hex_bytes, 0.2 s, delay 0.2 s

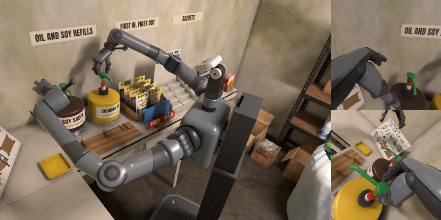R -288 639 1231, -2 100 0, -69 -1 -72, 30, tips 17 19 124, 25 66 125, 6 65 125, -14 43 56. L -433 592 927, -3 65 76, 90 35 -26, 96, tips 17 13 122, 29 -106 123, 6 -107 125, -18 -107 121. Base. Camera 957, 6 57 82, 99 -11 0

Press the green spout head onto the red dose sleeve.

7F87FA85F7E6806802D73800800800800800800800800800800800800800800800800800800000800800800800800800800800800800800800800800800
